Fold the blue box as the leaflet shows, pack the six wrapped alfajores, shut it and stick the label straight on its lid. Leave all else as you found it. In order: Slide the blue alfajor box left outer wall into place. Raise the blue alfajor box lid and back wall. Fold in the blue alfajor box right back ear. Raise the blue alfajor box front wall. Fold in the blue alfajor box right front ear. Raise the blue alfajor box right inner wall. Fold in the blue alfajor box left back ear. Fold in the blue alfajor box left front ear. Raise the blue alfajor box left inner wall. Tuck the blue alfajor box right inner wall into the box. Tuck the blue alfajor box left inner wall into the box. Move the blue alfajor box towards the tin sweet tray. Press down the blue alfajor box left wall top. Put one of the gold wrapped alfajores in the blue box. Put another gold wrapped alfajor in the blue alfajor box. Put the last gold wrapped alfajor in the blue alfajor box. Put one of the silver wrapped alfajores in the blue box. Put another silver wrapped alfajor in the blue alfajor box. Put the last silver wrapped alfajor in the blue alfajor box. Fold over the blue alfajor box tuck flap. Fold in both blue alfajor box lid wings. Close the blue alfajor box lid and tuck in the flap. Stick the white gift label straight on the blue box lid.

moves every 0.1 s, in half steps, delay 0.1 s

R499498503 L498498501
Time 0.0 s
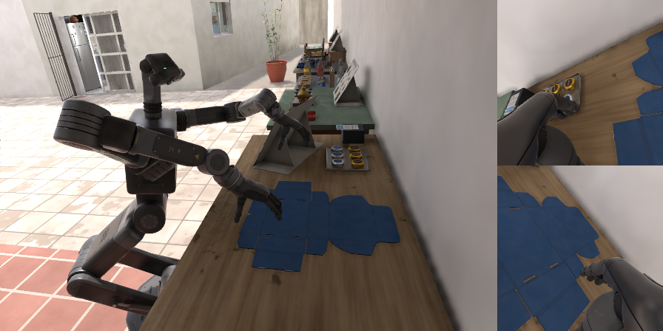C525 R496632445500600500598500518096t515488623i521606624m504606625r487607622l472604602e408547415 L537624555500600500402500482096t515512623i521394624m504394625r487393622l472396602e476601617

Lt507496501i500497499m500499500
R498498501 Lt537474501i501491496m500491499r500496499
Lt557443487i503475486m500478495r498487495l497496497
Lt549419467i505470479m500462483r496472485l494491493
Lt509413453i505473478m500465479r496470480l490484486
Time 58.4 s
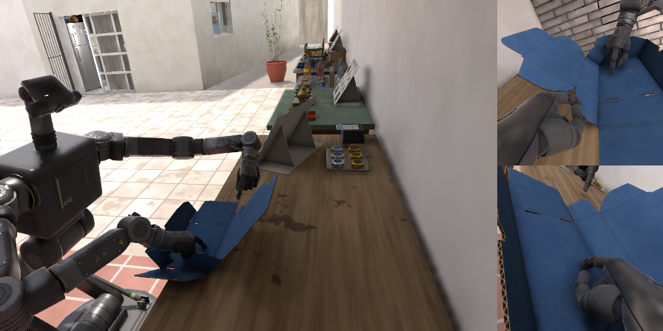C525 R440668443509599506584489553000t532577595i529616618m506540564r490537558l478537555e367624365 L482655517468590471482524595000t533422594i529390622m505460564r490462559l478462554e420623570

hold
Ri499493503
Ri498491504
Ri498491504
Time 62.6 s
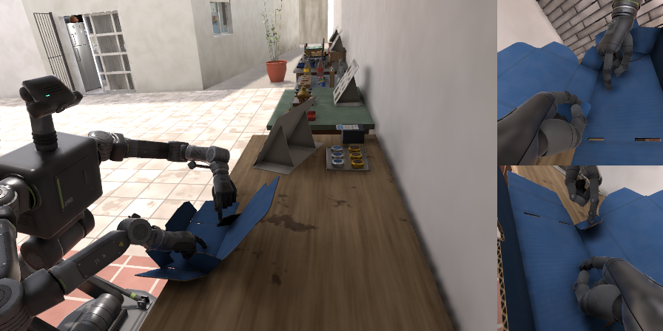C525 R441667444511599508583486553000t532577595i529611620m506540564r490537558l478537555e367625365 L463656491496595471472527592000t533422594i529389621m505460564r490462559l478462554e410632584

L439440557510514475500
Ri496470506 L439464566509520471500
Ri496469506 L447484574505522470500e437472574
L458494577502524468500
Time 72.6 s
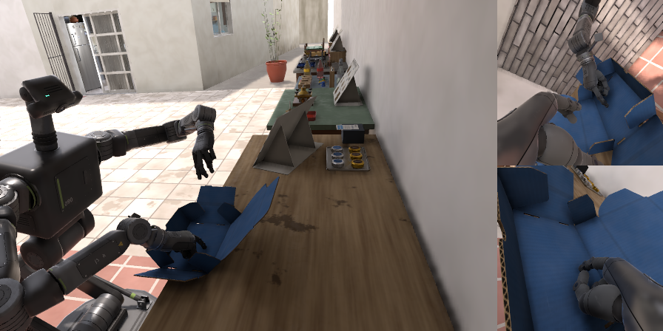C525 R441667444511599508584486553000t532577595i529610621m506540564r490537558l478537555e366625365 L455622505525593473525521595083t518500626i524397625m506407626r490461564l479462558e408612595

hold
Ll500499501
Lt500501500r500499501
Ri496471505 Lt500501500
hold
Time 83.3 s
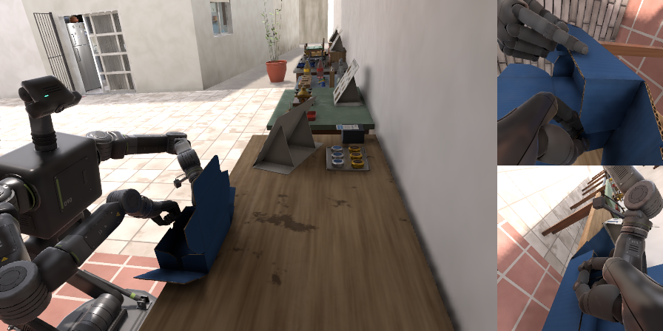C525 R428653464536593500525490596000t533578594i530609622m506540564r490537558l478537555e376618370 L460654487567572483524501597000t514460624i524449626m505449623r490457556l478458551e409624590

Ri497502499
Ri496502499
hold
Ri496501499 L503534503503498497500
Ri496501499 L501536504500498484500
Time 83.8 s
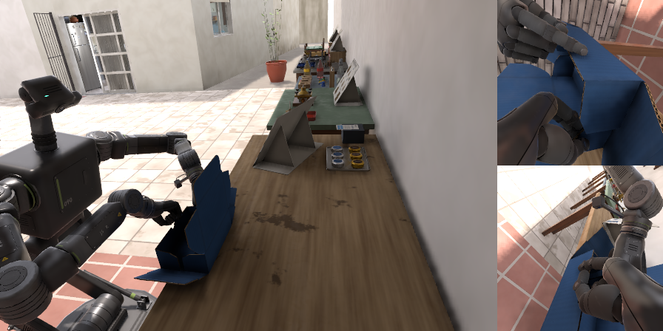C525 R429653464536593500525490596000t533578594i530610621m506540564r490537558l478537555e376618370 L461654487567572483524501597000t513460624i524449626m505449623r490457556l478458551e409624590

L499538504497496472500
Ri496501500 L497538505493496467500
Ri496500500 L499538502495496464500
L499538502495496464500
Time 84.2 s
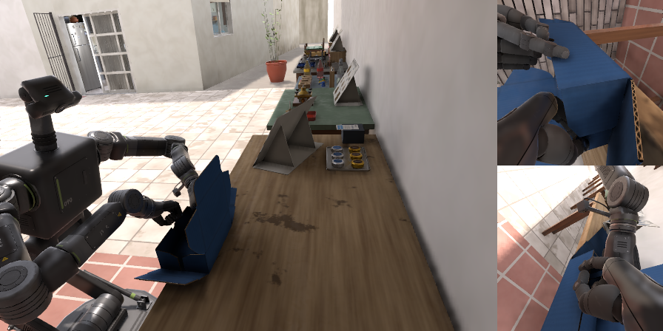C525 R429653464536593500525490596000t533578594i529610621m506540564r490537558l478537555e376618370 L460655487582554481522501598000t513460624i524449626m505448624r490457556l478458551e405629592

L501534504497496474500
Ri496501500 L503532503
hold
hold
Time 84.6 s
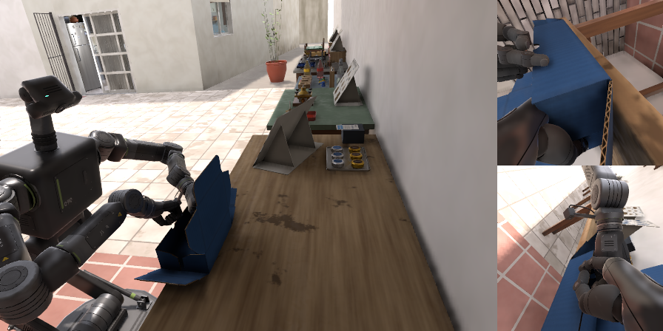C525 R429653464536593500525490596000t533578594i529610621m506540564r490537558l478537555e376618370 L460655487590540480521502598000t511460624i525449626m505448624r490457556l478458551e399638593

L503528503504498501500
L503528503504498499500
L503528503503498497500
L503530503503498497500
L503530503503498495500
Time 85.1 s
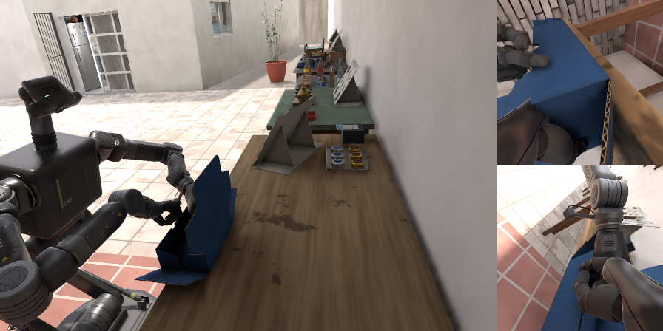C525 R429653464536593501525490596000t533578594i529610621m506540564r490537558l478537555e376618370 L460655487590539480521501598000t511460624i525449626m505448624r490457556l478458551e399638593

hold
L503530503501500498500
hold
hold
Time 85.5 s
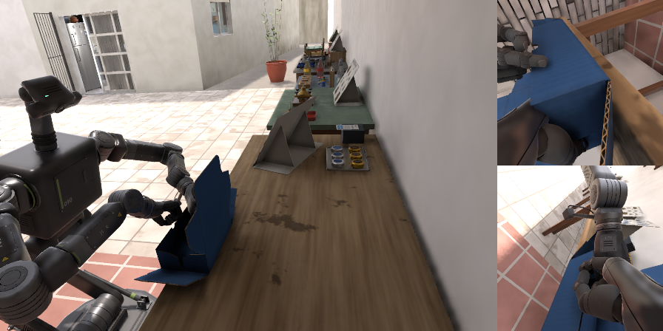C525 R429653464536593501525490596000t533578594i529610621m506540564r490537558l478537555e376618370 L460655487590538481521501598000t512460624i525449626m505448624r490457556l478458551e399638593

hold
R477494500
R454488500
R450478492i499501500
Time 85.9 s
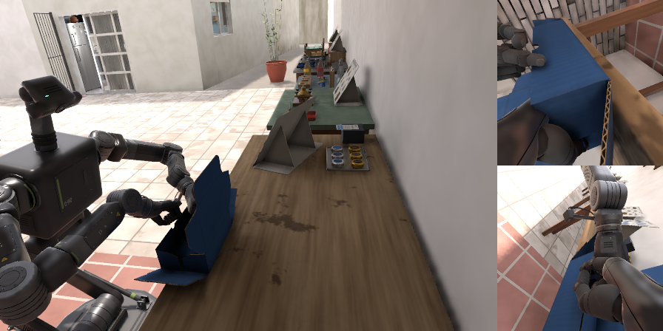C525 R427652464536593501525490596000t533578594i526610621m506540564r490537558l478537555e376618370 L460655487590538480521501598000t512460624i525449626m505448624r490457556l478458551e399638593

R468470481i503500500e478476479
R482454461502502501500
R490440445504502501500
R492430430506502500500
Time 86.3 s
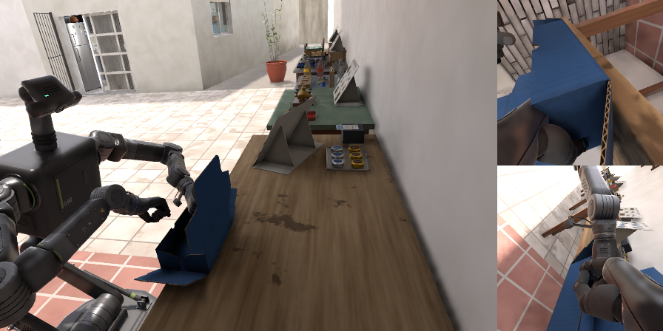C525 R420645459536593501526489596000t533578594i528610621m506540564r490537558l478537555e371614365 L460655487590538480521502598000t512460624i525449626m505448624r490457556l478458551e399638593

R494432423504504499500
R501442415502506499500
R512454412500508500500
R532466407499510498500
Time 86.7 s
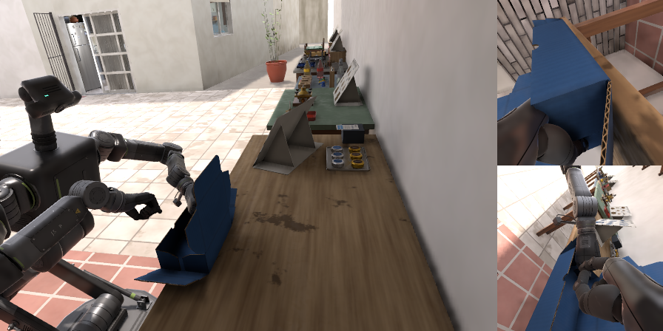C525 R419633444537593502529486595000t533578594i528610621m506540564r490537558l478537555e357608357 L460655487590538480521501598000t512460624i525449626m505448624r490457556l478458551e399638593

R548472405499512496500
R562480405497514497500
R569486410498512499500e491494496
R573492417e504496501
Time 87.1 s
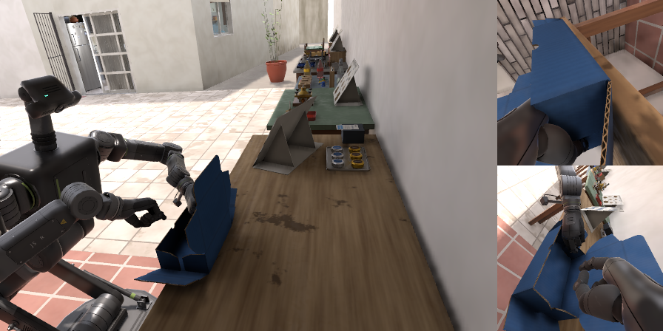C525 R429628425539592499536486592000t533578594i528610621m506540564r490537558l478537555e349606353 L460655487590538480521501598000t512460624i525449626m505448624r490457556l478458551e399638593

R573498425499504498500
R573502438
R575504447
R583502460
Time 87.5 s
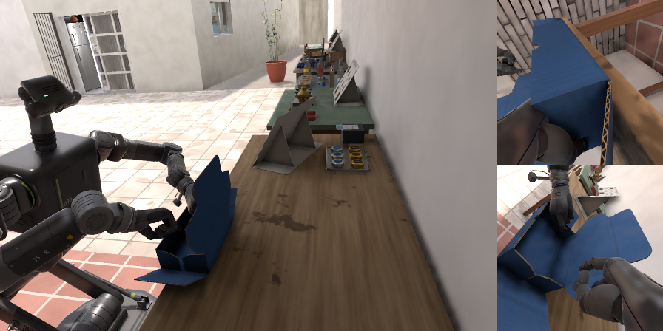C525 R442627411540592498538486591000t533578594i528610621m506540564r490537558l478537555e351607354 L460655487590538480521501598000t512460624i525449626m505448624r490457556l478458551e399638593

R587502469
R587506477e564498531
R582512481
R573522485
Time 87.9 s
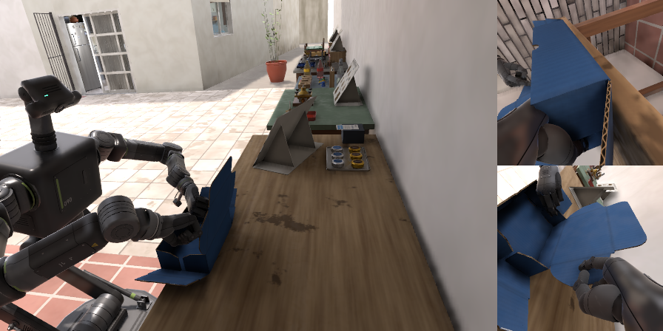C525 R458628405539592498538486592000t533578594i530611621m506540564r490537558l478537555e362608359 L460655487590538480521501598000t512460624i525449626m505449624r490457556l478458551e399638593

R557526487i497498501
R513508493
R466484496i496497501
R426474493499500498500
